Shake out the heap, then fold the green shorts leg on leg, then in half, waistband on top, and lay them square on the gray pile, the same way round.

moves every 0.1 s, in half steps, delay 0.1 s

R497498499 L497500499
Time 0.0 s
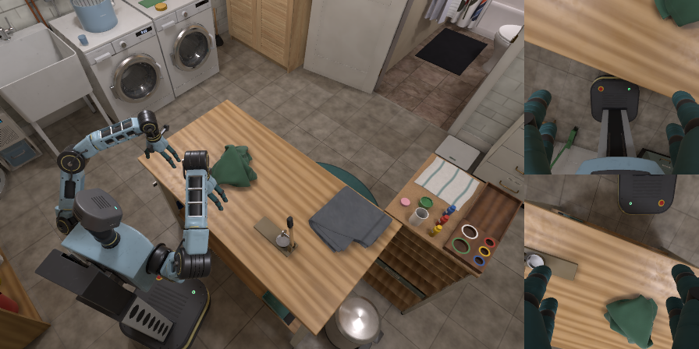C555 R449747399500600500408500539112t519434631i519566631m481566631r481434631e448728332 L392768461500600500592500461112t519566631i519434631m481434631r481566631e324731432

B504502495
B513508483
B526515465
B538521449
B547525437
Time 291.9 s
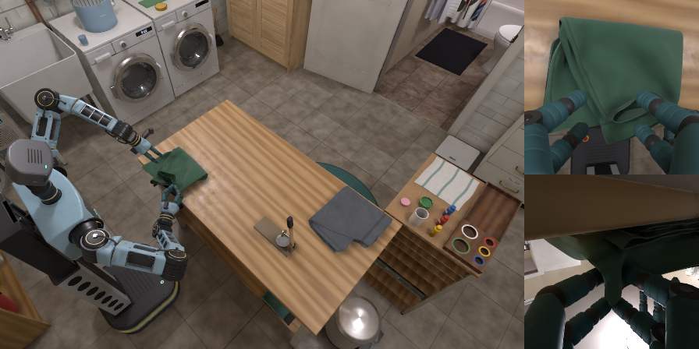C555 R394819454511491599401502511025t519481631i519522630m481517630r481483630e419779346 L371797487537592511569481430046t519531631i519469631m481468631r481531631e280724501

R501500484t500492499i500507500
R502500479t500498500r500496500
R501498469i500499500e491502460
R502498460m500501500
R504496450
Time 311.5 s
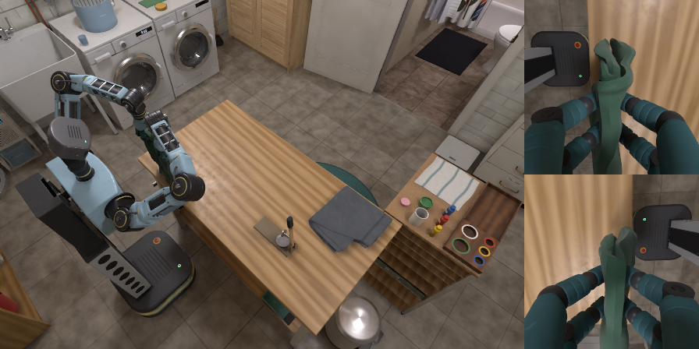C555 R402766462503600502428503431005t519492631i519513631m481512632r481492632e437724394 L375766490503600502570497571004t518507630i519487632m481488632r481508631e301710512

B496462500
B496457499
B495453499
R502500495 B494449500
B494445500
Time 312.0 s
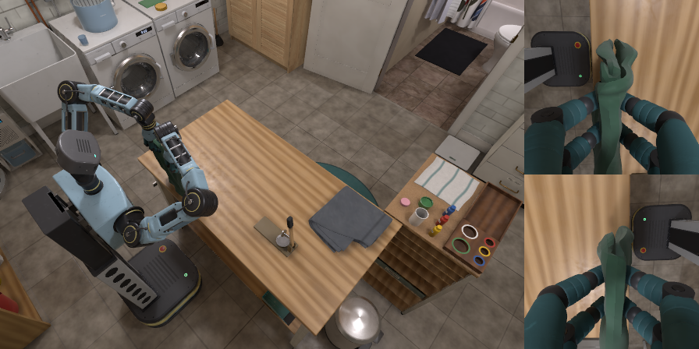C555 R415766446503600502428503431005t519492631i519513631m481512632r481492632e450724378 L388766475503600502570497571004t518507630i519487632m481488632r481508631e314710497

B494440500
B493437499
B493434499
B493432499
B493430500
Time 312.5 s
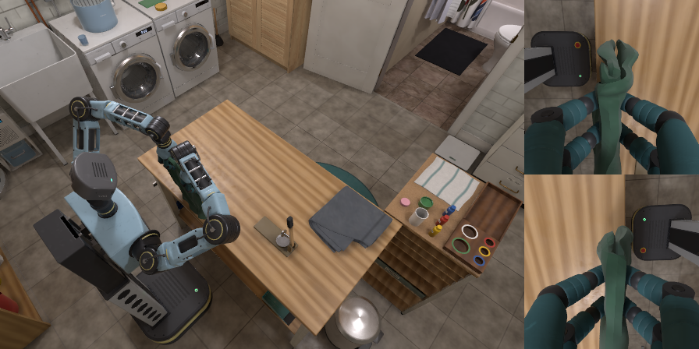C555 R435766422503600502428503431005t519492631i519513631m481512632r481492632e470724354 L408766450502600502570497571004t518507630i519487632m481488632r481508631e334710473

B492428500
B492427500
B492426500
B492425499
B492424499
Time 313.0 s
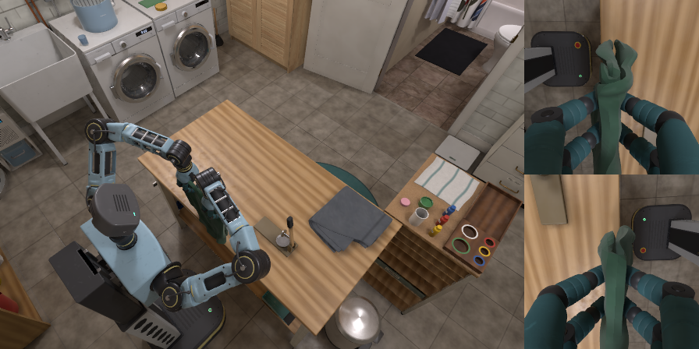C555 R459766393503600502428503431005t519492631i519513631m481512632r481492632e493724325 L432766422502600502570497571004t518507630i519487632m481488632r481508631e357710444

R499498498 B492425499
B492426500
B492427500
B493429500
B493431499
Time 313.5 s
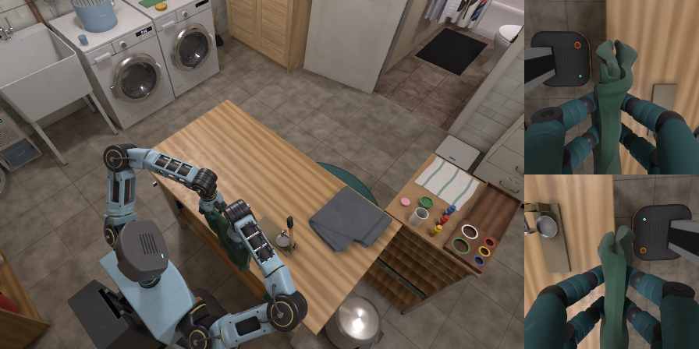C555 R484766363503600502427503431005t519492631i519513631m481512632r481492632e518724295 L456766392502600502570497571004t519507630i519487632m481488632r481508631e382710414

B493433499
B493435500
B493438500
B494442500
B494446500
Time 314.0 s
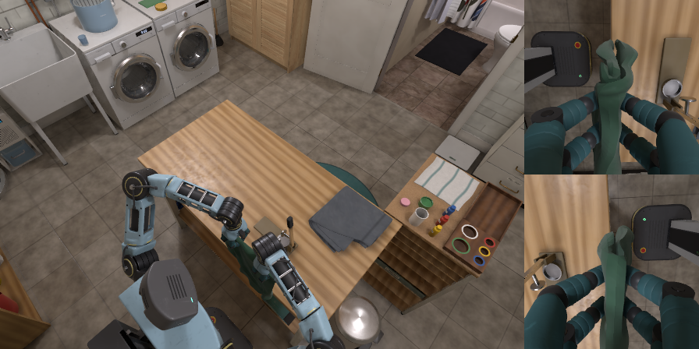C555 R508766334502600502427503431005t519492631i519513631m481512632r481492632e543724264 L480766363502600502570497571004t519507630i519487632m481488632r481508631e408710384

B495450500
B495454499
B496459499
B496464500
B497469500
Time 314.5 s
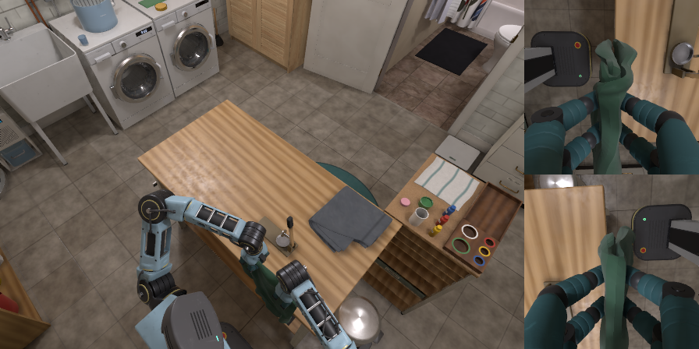C555 R522766317502600502427503432005t519492631i519513631m481512632r481492632e555724249 L495766345502600503570497571004t519507630i519487632m481488632r481508631e420710369

B497474500
B498480500
B498485500
B499490500
hold
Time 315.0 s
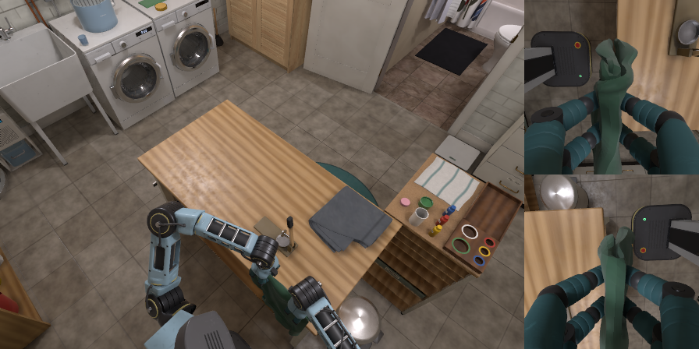C555 R530766307502600502427503432005t519492631i519513631m481512632r481492632e563724240 L503766336502600503570497571004t518507630i519487632m481488632r481508631e428710359

B500496503
B500491507
B501482513
B501475519
B501467525
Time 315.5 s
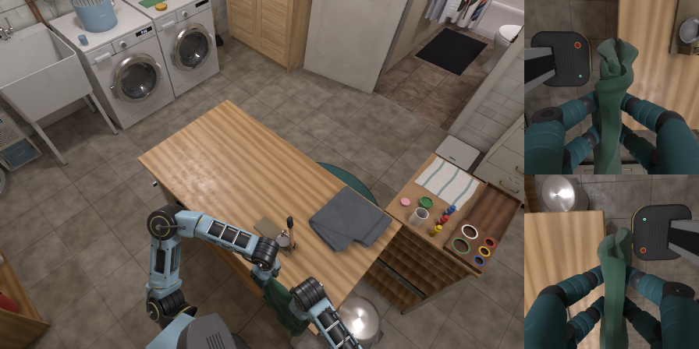C555 R531766306503600502429503430005t519492631i519513631m481512632r481492632e569724238 L504766334503600502569497573004t518507630i519487632m481488632r481508631e430710353

B502461530
B503454535
B503449539
B503443543
B504439546
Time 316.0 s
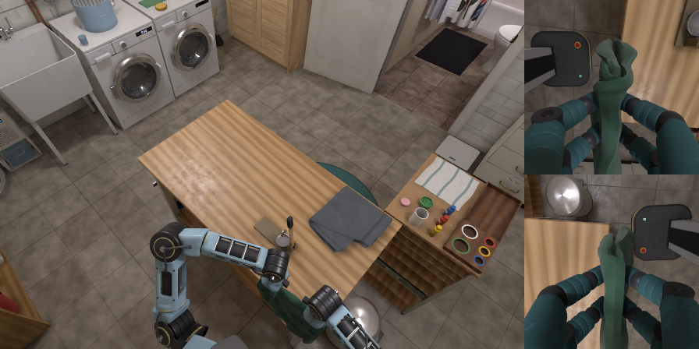C555 R541766301502600502437503423005t519492631i519513631m481512632r481492632e584724238 L511766326502600503561497579004t518507630i519487632m481488632r481508631e435710339

B504435549
B504432551
B505430553
B505429554
B505428555
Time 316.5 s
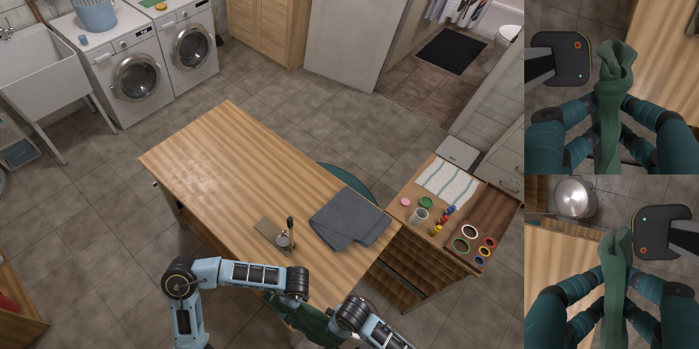C555 R559766294502600503451504413004t519492631i519513631m481512632r481492632e612724240 L524766314502600503546496589004t518507630i519487632m481488632r481508631e447711314

B505428555
B505429554
B505431552
B505434550
B504437548
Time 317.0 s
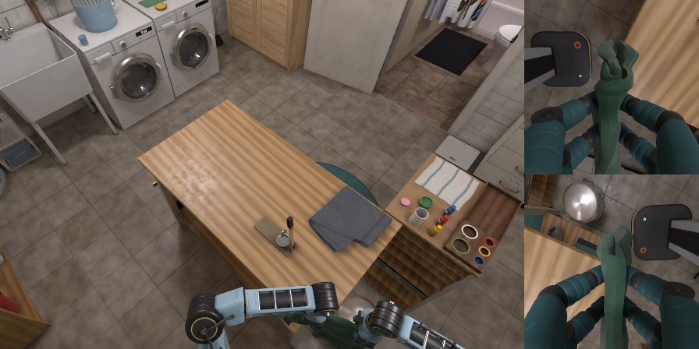C555 R579766292501600503469504405004t519492631i519513631m481512632r481492632e641724249 L541766304501600503528496596004t518507630i519487632m481488632r481508631e465711289

B503442544
B503446541
B503452536
B502458532
B502465527
